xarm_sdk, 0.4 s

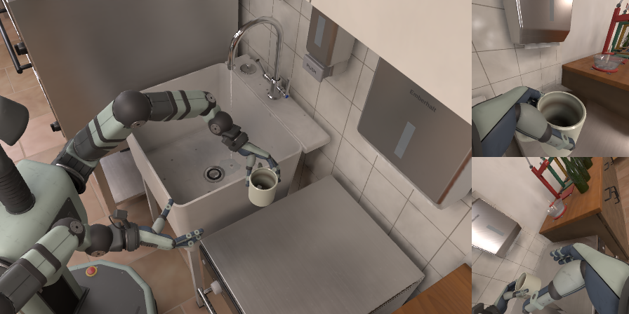R 453 60 1078, 42 91 0, 83 -39 -40, 81, tips 13 -10 103, 18 89 104, 3 90 105, -11 90 102. L 599 291 976, 31 -67 -67, -91 -42 0, 73, tips 12 3 105, 17 -84 106, 3 -79 106, -10 -79 102. Camera 697 -438 1941, -15 63 -76, 97 25 1
right.set_servo_cartesian([453.3, 59.6, 1077.7, -90.7, -66.4, -24.5])
right.set_gripper_position(850)
right.move_thumb(12.5, -10.3, 103.3)
right.move_index(17.8, 89.0, 104.3)
right.move_middle(3.3, 89.6, 105.3)
right.move_ring(-10.6, 89.9, 102.2)
left.set_servo_cartesian([598.6, 291.2, 975.9, 179.6, -47.7, -64.8])
left.set_gripper_position(765)
left.move_thumb(11.5, 3.4, 105.0)
left.move_index(17.4, -84.2, 105.8)
left.move_middle(3.0, -79.3, 105.7)
left.move_ring(-10.2, -79.3, 101.9)

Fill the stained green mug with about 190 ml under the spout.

right.set_servo_cartesian([453.3, 59.2, 1077.7, -90.5, -66.4, -24.6])
left.set_servo_cartesian([584.2, 358.5, 986.7, 179.5, -47.6, -46.8])
left.set_gripper_position(603)
left.move_thumb(15.0, -30.3, 105.2)
left.move_index(17.5, -67.3, 108.2)
left.move_middle(3.1, -69.8, 105.5)
left.move_ring(-10.2, -79.1, 102.0)
